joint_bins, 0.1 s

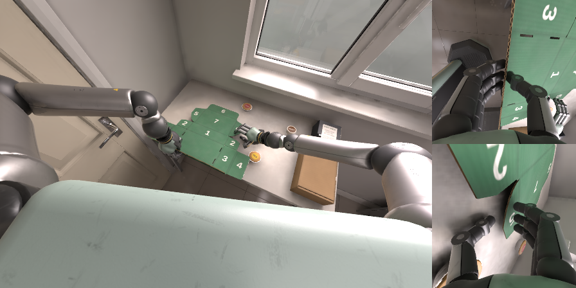R joints 59 41 -107 86 0 -5 68, 594 -81 33, 48 61 -63, 39 49 78, 33, tips 0 -26 144, 23 25 147, 0 25 146, -23 25 146. L joints 85 54 -107 129 -70 -22 -37, 396 226 141, 11 -4 -99, 94 -32 12, 0, tips 0 10 144, 23 -4 146, 0 -4 146, -23 -4 146. Torso joints 894. Base. Head 7 61. Camera 120 8 753, 48 6 -88, 12 -99 0

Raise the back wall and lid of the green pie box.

128 128 128 128 128 128 128 73 128 128 128 128 128 128 128 128 128 128 128 128 128 129 128 128 128 128 127 0 128 128 128 128 128 128 128 128 128 128 128 128 128 128 128 128 128 128
